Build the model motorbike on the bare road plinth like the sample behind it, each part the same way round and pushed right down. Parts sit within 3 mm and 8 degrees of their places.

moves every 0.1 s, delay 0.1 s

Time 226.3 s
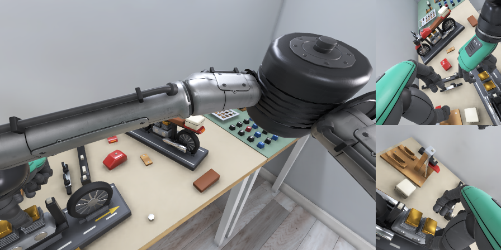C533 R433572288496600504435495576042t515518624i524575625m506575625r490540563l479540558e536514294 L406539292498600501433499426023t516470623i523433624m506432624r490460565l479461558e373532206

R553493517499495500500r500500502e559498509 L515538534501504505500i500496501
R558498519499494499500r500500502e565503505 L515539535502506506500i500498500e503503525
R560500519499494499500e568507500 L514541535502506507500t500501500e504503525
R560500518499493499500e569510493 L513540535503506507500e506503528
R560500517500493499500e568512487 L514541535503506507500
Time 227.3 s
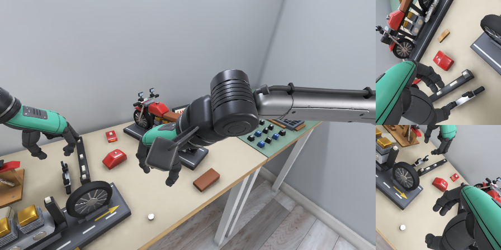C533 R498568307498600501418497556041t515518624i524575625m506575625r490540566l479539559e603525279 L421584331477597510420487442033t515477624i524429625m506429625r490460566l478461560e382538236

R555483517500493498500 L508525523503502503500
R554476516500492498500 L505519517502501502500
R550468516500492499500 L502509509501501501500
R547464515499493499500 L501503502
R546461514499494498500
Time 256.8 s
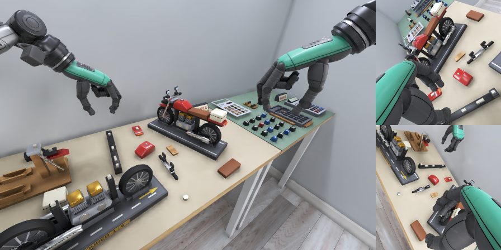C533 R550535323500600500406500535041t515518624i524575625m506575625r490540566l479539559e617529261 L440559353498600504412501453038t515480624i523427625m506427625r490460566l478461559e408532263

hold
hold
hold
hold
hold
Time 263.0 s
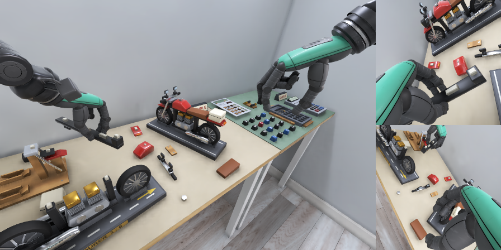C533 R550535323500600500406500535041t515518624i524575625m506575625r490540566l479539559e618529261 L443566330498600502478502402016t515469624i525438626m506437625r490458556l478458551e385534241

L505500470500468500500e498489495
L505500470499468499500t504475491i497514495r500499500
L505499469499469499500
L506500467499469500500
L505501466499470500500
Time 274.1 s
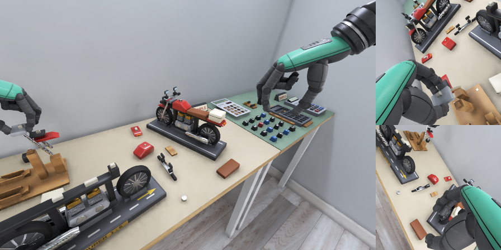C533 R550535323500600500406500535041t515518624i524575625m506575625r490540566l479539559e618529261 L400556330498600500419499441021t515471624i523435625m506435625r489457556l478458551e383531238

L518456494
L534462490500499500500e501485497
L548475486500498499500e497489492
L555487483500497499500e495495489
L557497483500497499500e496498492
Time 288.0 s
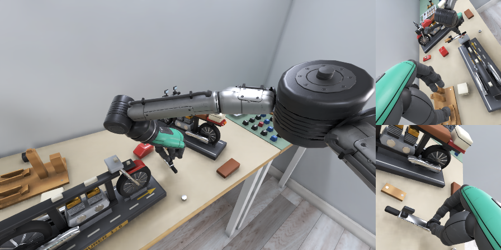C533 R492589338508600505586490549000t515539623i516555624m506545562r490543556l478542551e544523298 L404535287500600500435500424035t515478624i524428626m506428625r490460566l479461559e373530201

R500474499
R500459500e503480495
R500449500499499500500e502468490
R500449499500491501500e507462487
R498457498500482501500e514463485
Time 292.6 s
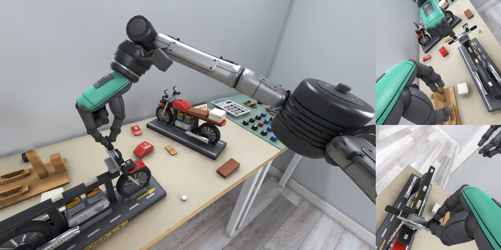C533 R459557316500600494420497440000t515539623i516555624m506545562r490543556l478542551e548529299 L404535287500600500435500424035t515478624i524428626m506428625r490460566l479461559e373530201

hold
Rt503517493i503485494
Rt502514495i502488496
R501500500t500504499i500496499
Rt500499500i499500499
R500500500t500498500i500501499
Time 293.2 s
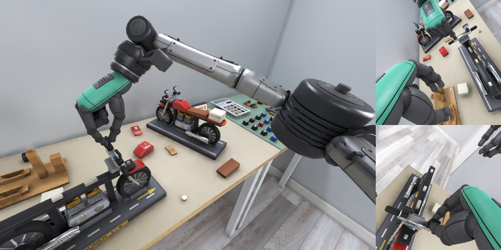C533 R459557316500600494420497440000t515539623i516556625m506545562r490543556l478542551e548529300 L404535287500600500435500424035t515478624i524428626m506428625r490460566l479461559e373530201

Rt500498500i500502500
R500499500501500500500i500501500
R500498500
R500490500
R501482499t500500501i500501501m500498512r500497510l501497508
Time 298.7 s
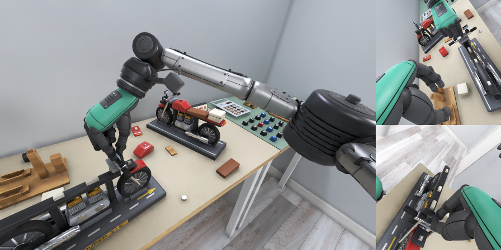C533 R464563312500600500425500434000t515543624i519553626m506544567r490542559l478541554e555532300 L404535287500600500435500424035t515478624i524428626m506428625r490460566l479461559e373530201

R502485501t502518493i502482492r500500498 L500491502i500497499
R509472501500502500500t502515494i500484493l500500499 L500486500i500497500m500497500
R518462502500505500500e513481497 L501485499
R531466503500509500500t504516494i503483493 L501489499
R544480506500514500500t504517493i502482492m500501499r499501499
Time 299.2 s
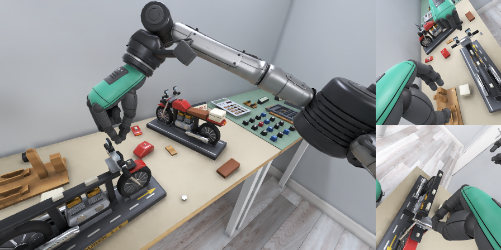C533 R474548313500600501418500442000t513545624i519552626m506544565r490542558l478541553e562526299 L404529287500600500435501424042t515481624i524424625m506425625r490460566l479461559e373529204

R551493508500517500500t504518492i502481491l500500499
R553498508499518499500t504519492i500480491m500500499l500501499e554501484
R552500507499519499500t504516493i500483492m500500498r500501498l500501498
R551500506500520499500t504506498i501492497m500500497r500501498
R550500506500521500500t503501499i499498499m500501498
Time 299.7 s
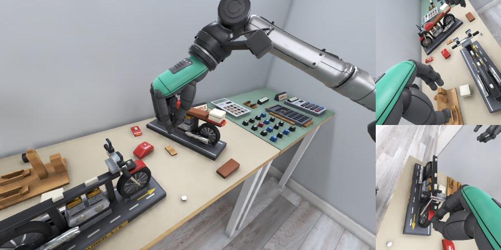C533 R499547317500600501404500471000t512545623i519551626m506545563r490543556l478542551e590528289 L404529288501600500435501424042t515481624i524424625m506425625r490460566l479461559e373529204

R550498507499521500500t503501499m500500502r500499502l501499501 L500500500
R550496507499520499500t502502499m500499504r500499503l501499503e537502470
R550493507500520499500m500499504r500499504l501499503e532499469
R550489507500520499500i501497499m500499503l501499502
R550486506499519500500r500499502l501499501
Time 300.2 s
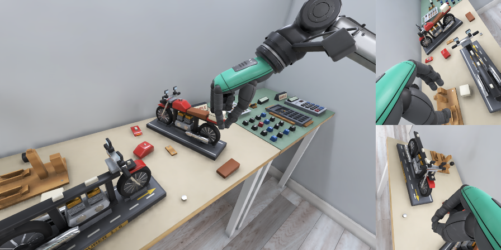C533 R526545320500600501400500510000t512542624i518553626m506544566r490542559l478541554e610530273 L404529288500600500435501424042t515481624i524424625m506425625r490460566l479461559e373529204

R548486506499517500500t502502499l500500501
R544485507500514499500i500498499m500500501l500500501
R537486506500511499500
R528489504500508499500
R518493502500505499500
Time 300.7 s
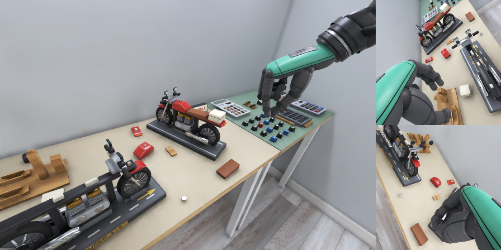C533 R548537323500600500406500534000t513542623i518553625m506544568r490541560l478540555e617532262 L404530288500600500435501424042t515481624i524424625m506425625r490460566l479461559e373529204

hold
hold
hold
R500500500
hold
B503498500
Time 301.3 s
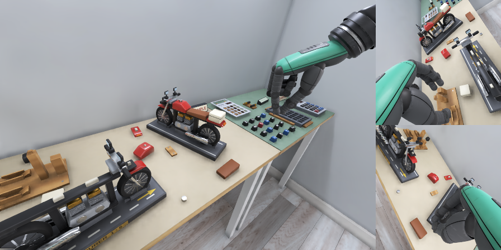C533 R550537324501600500407501536000t513542623i518553625m506544568r490541560l478540555e617532262 L404530288500600500435501424042t515481624i524424625m506425625r490460566l479461559e373529204

B508495500
B515491500
B521488500
B526484500
B530482500
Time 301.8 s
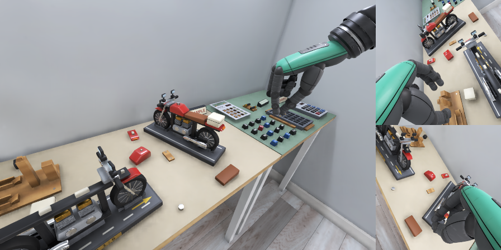C533 R550537324501600500407501536000t513542623i518553625m506544568r490541560l478540555e618532262 L404530288500600500435501424042t515481624i524424625m506425625r490460566l479461559e373529204

B534479500
B536478500
B538477501
B539476500
B540476500
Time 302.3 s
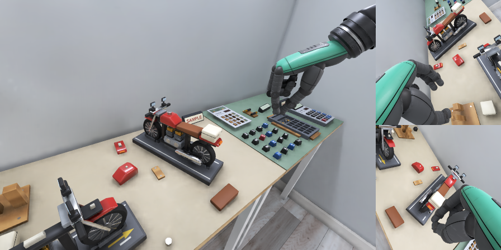C533 R550537324501600500407501536000t513542623i518553625m506544568r490541560l478540555e617532262 L404530288500600500435501424042t515481624i524424625m506425625r490460566l479461559e373529204

B538477500
B536479500
B533480500
B529482500
B524485500
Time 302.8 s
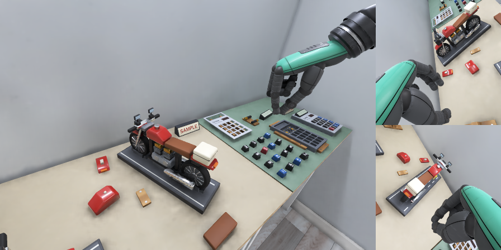C533 R550537323501600500407501536000t513542623i518553625m506544568r490541560l478540555e617531262 L404530288500600500435500424042t515481624i524424625m506425625r490460566l479461559e373529204

B519488500
B514492500
B508496500
R499499498
hold
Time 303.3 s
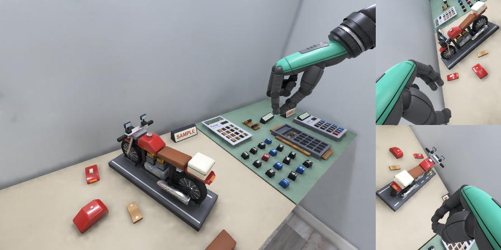C533 R550537323501600500407501536000t513542623i518553625m506544568r490541560l478540555e617531261 L404530288500600500435500424042t515481624i524424625m506425625r490460566l479461559e373529204

hold
hold
hold
hold
hold
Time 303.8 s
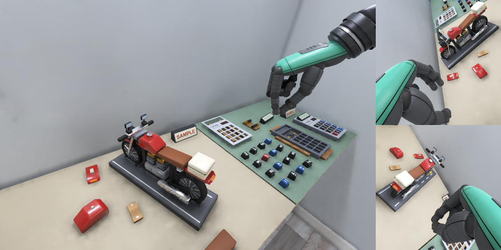C533 R550537323501600500407501536000t513542623i518553625m506544568r490541560l478540555e617532262 L404530288500600500435500424042t515481624i524424625m506425625r490460566l479461559e373529204

hold
L504508506500501500500
L508519514500502500500
L512530522500503500500
L514538528501504500500
L517543532501506500500
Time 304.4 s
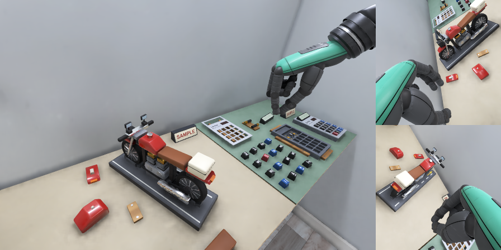C533 R550537323501600500407501536000t513542623i518553625m506544568r490541560l478540555e617532262 L409542297500600500431501427042t515481624i524424625m506425625r490460566l479461559e373531208

L518544533501507499500
L518545534501507499500
L518545534501507500500e506505529
L518545533501508500500
L518545533501508499500
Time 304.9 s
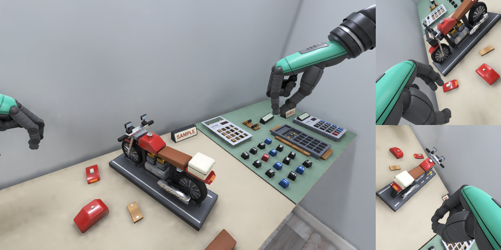C533 R550537324501600500407501536000t513542623i518553625m506544568r490541560l478540555e617532262 L418564313501600501423501436042t515481624i524424625m506425625r490460566l479461559e376535223

L518546534501507499500
L518545534502506500500
L516541531502506500500e516512532
L514536527501505500500
L512528522501503500500
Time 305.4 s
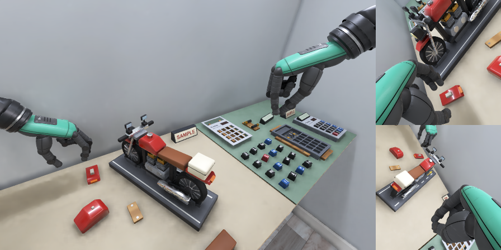C533 R550537324501600500407501536000t513542623i518553625m506544568r490541560l478540555e617532262 L427587330503600501415503447042t515481624i524424625m506425625r490460566l479461559e384542240

L509520516501502500500
L504510508
hold
hold
L500499500
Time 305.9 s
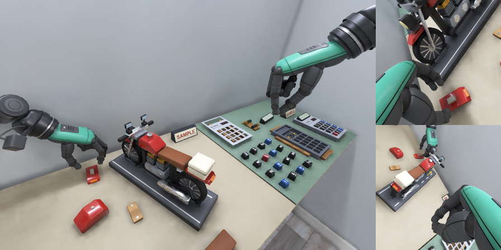C533 R550537324501600500407501536000t513542623i518553625m506544568r490541560l478540555e617532262 L430595336503600501414503449042t515481624i524424625m506425625r490460566l479461559e387545245

L500501500
L500510501
L500519501
L500522500
L499518500
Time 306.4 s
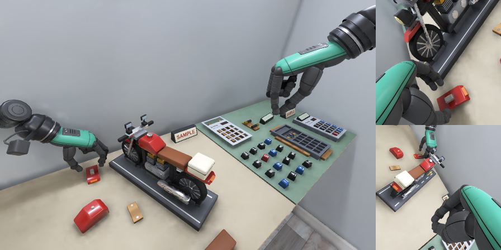C533 R550537324501600500407501536000t513542623i518553625m506544568r490541560l478540555e617532262 L430601337503600501414503449042t515481624i524424625m506425625r490460566l479461559e388548245

L500510500
hold
hold
Lt500497500i500503500m500502500
Lt501495500i500505500m500505500
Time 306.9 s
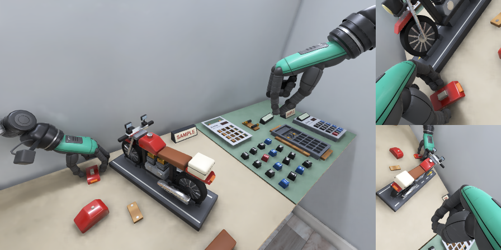C533 R550537324501600500407501536000t513542623i518553625m506544568r490541560l478540555e617532262 L430604337503600502414503449041t514481624i524425625m506425625r490460566l479461559e388549245

Li500505500
Lt500496500i500505500m500505500
Lt500496500i500505500m500505500
Li500505500m500505500
Lt500499500i500501500m500500499
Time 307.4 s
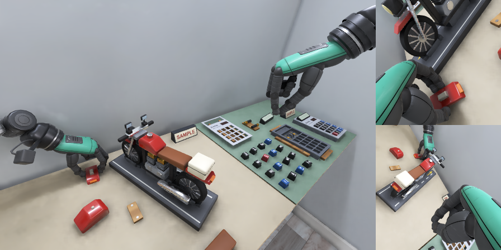C533 R550537324501600500407501536000t513542623i518553625m506544568r490541560l478540555e617532262 L430604337503600502414503449032t515478624i524432626m506431625r490460566l479461559e388549245

Lt501492499i499503499m500502499r500500499l500500499
Lt501484496i499506498m500506498r500500497l500500497
Lt502479494i499509497m500509497
Lt502481495r500500497l501500497
Lt502481495i499511497m499510497r500500497l501499498
L500499500l501499498
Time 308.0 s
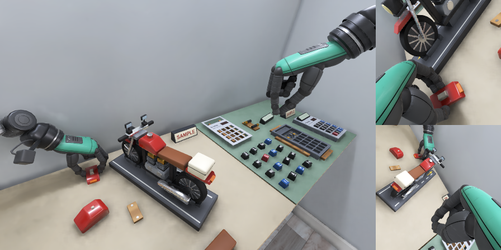C533 R550537324501600500407501536000t513542623i518553625m506544568r490541560l478540555e617532262 L430604337503600502414503449028t515476624i524432625m506432625r490460562l479460555e388549245

L500494500r500500497l500500498
L500488500l500500498
L500482500r500499497l500500498e498490499
L500481499
L500487500r500499498l500499498
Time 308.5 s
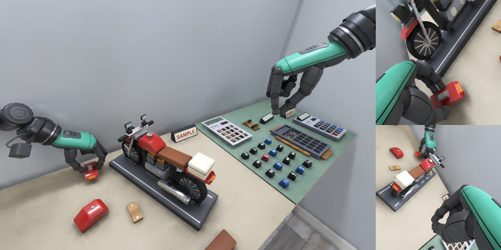C533 R550537324501600500407501536000t513542623i518553625m506544568r490541560l478540555e617532262 L430597337503600502414503449028t515476624i524432625m506432625r490460558l479460553e388546245

hold
hold
Lr500499499l500499499
L500499498
L502494493500504500500
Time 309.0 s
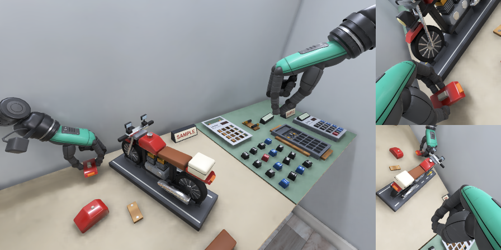C533 R550537324501600500407501536000t513542623i518553625m506544568r490541560l478540555e617532262 L430596336503600502414503450028t515476624i524432625m506432625r490459556l478458551e388545245

L505487486500510500500t501480495r499498499
L509480480500517500500
L511476475500523500500
L511475472500527500500
L511475472500529500500e501491502
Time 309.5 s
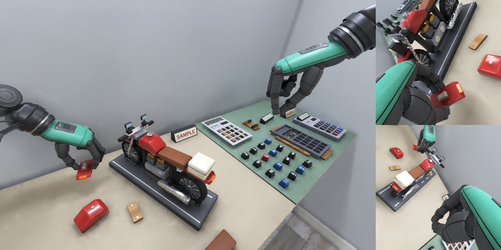C533 R550537324501600500407501536000t513542623i518553625m506544568r490541560l478540555e617532262 L435586325503600502402503480028t514476624i524433625m506432625r490457556l478458551e386543243

L511475473500531500500e504490507
L511475474499532500500e507491509
L511476475499532500500e508492511
L511477475499532500500e509492511
L511478475499533500500e509493510
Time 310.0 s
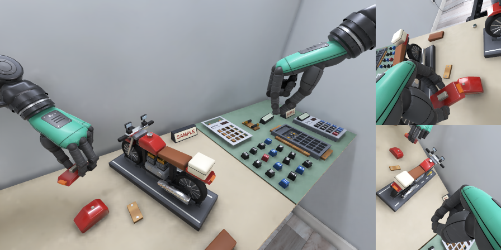C533 R550537323501600500407501536000t513542623i518553625m506544568r490541560l478540555e617532262 L440574311503600501407502538028t514476624i524433625m506432625r490457556l478458551e389538247

L511476475499533499500e510491511
L511477475499532500500e510492511
L511476475500532500500e509491509
L511477474500532500500e509487509
L511476474499532500500e508469503
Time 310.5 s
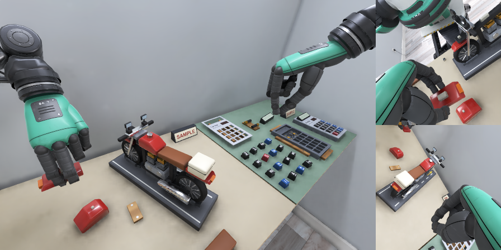C533 R550537323501600500407501536000t513542623i518553625m506544568r490541560l478540555e617531262 L446561297503600500445502583028t514476624i524433625m506432625r490457556l478458551e394533252

L512475473499531500500e510451499
Re500501500 L512473472499530500500e512442492
L511476473499527500500e514446489
L510477475500522500500e515452487
L508482480500517500500e513463487
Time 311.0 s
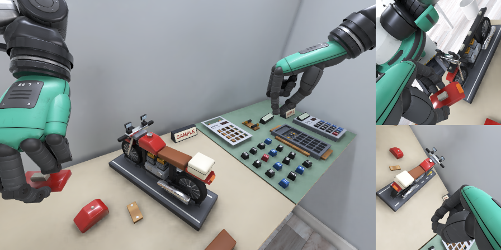C533 R550537324501600500407501536000t513542623i518553625m506544568r490541560l478540555e617532262 L452547282502600498497502600028t514476624i524433625m506432625r490457556l478458551e400506248

L506486485499512500500e511474490
L503492492499506500500e506487495
Le502496498
L500500500
hold
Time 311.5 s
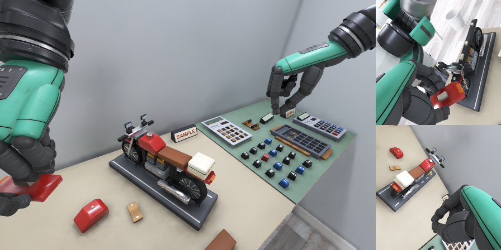C533 R550537323501600500407501536000t513542623i518553625m506544568r490541560l478540555e617532262 L453545279501600497505503600028t514476624i524433625m506432625r490457556l478458551e403499245

hold
hold
Lt503480495i499510498 B500500503
B500500510
B500500521
B500500533
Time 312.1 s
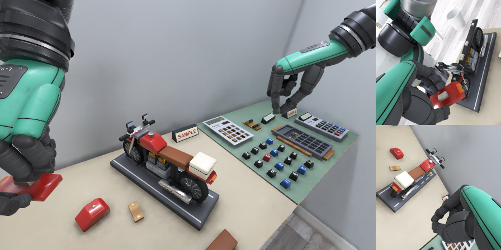C533 R550537323501600500407501536000t513542623i518553625m506544568r490541560l478540555e617532262 L453544279501600497505503600028t515476624i524433625m506433625r490457556l478458551e403499245

B500500544
B500500553
B500501561
B499501568
B499500574
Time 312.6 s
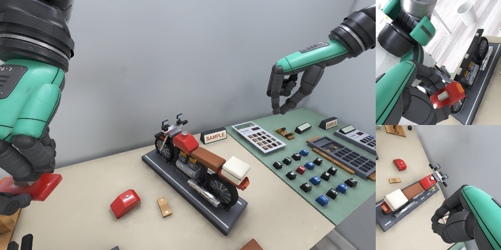C533 R550537323501600500407501536000t513542623i518553625m506544568r490541560l478540555e615532265 L453544279501600497505503600028t515476624i524433625m506433625r490457556l478458551e401499242

B500500577
B500500578
B500500578
B500500577
B500501573
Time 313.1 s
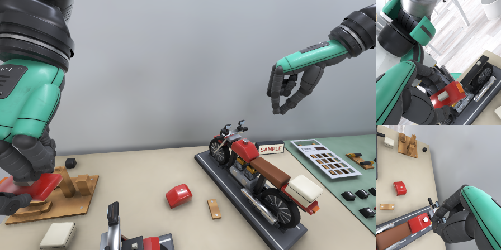C533 R550537323501600500407501536000t513542623i518553625m506544568r490541560l478540555e615532265 L453545279501600497505503600028t515476624i524433625m506433625r490457556l478458551e401499242

B499501568
B499500561
B500500552
B500500543
B500500533
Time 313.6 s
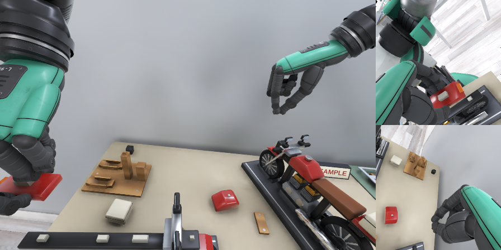C533 R550537323501600500407501536000t513542623i518553625m506544568r490541560l478540555e616532264 L453544279502600497505503600028t515476624i524433625m506433625r490457556l478458551e402499243

B500500521
B500500509
hold
hold
hold
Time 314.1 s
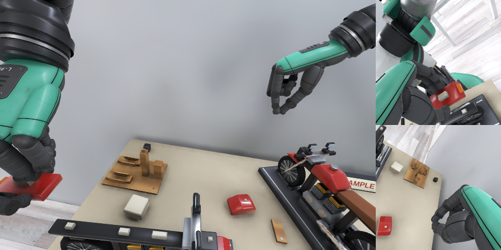C533 R550537323501600500407501536000t513542623i518553625m506544568r490541560l478540555e617532262 L453544279501600497505503600028t515476624i524433625m506433625r490457556l478458551e403499245

hold
L500511500
L502524501500501500500
L503535502t501480495i498510497m500509497e500510508
L503540503500501501500e501510509
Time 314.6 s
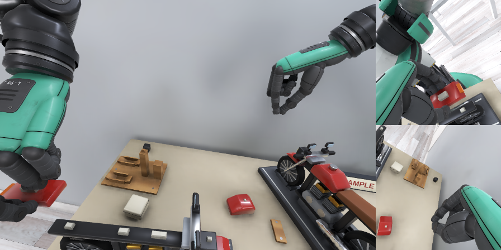C533 R550537323501600500407501536000t513542623i518553625m506544568r490541560l478540555e617532262 L454551279501600497506503600028t515476624i524433625m506433625r490457556l478458551e402502247

L502536503e501512510
L502526502501501500500e500508506
L501514500e500506504
Le499503501
L500500499500500500500
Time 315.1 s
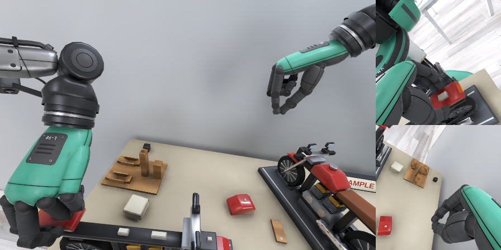C533 R550537323501600500407501536000t513542623i518553625m506544568r490541560l478540555e617532262 L455566280500600497507502600028t515476624i523433625m506433625r490457556l478458551e402506250

L500499500
hold
L500501500
L500503500
L501504500499500501500
L501504499
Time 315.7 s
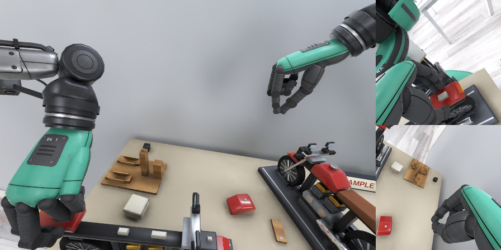C533 R550536323501600500407501536000t513542623i518553625m506544568r490541560l478540555e617532262 L455567280500600497507503600028t515476624i523433625m506433625r490457556l478458551e403506251

L500504499
L500504500
L500503500
L500503500
L500503499
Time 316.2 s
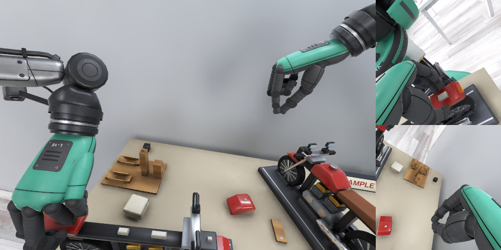C533 R550536323501600500407501536000t513542623i518553625m506544568r490541560l478540555e617532262 L455569280499600497507503600028t515476624i523433625m506433625r490457556l478458551e403507251

L500503499e502497500
Le501497499
hold
hold
hold
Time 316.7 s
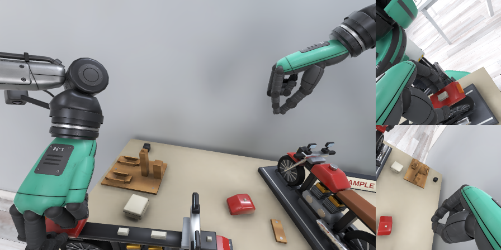C533 R550536323501600500407501536000t513542623i518553625m506544568r490541560l478540555e617532262 L455570280499600497507504600028t515476624i523433625m506433625r490457556l478458551e403507251

L500500500t502476493i499511497m499511496
L500502500t503470490i499514496m499514495
L500504500t503469489i498515495m499514494
L500506500t503468489i498516495m500515494
L500506500
hold
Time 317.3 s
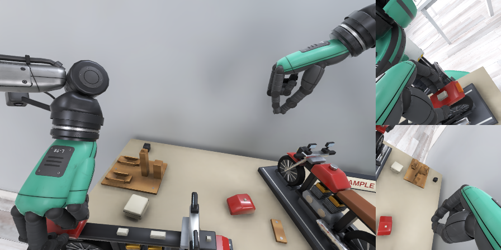C533 R550536323501600500407501536000t513542623i518553625m506544568r490541560l478540555e617532262 L455571280499600497507503600028t515476624i523433625m507433625r490457556l478458551e403508252

L500505500
hold
hold
L500505500
hold
hold
L500505500
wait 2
L500503500t503471490i498514496m499514495
L499501501t502479494i499510498m499510497
L499501501t500493498i500504499m500504499
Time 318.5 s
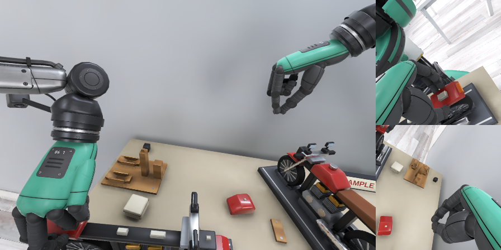C533 R550536323501600500407501536000t513542623i518553625m506544568r490541560l478540555e617532262 L455571280499600497507503600028t515476624i524433625m507432625r490457556l478458551e403508252

Lt500501500i500500499m500500499
L500501500t500501500i500499500m500499500
Lt500501500i500498500m500498500
Lt500501500i500498500m500498500
Lt500505500i500494500m500494500r500501501l500501501
Lr500501502
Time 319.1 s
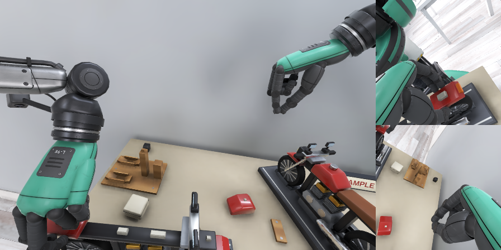C533 R550536323501600500407501536000t513542623i518553625m506544568r490541560l478540555e617532262 L455571280499600497507503600036t515480624i524429625m507429625r490457556l478458551e403508252

Lt500502500r500502506l501502505
Lm499499500r500501504l501501504
L500499500r500501507l501501506
L500494500
L500488500r500501504l501501503
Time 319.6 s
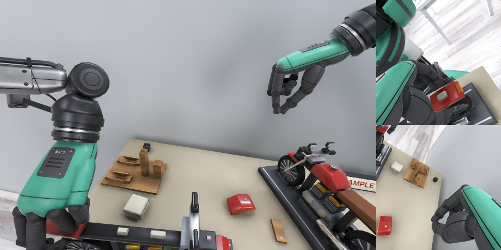C533 R550536323501600500407501536000t513542623i518553625m506544568r490541560l478540555e617532262 L455571280499600497507504600042t515482624i524425625m506425625r490460564l479460558e403508251

L500485499
L499486499t500497500i499502500m500503500l500500501e501492496
L497492501502500500500t500495500i499505500m500505500
L496498502504500500500m500505500
Lt500496500i500504500m500505500
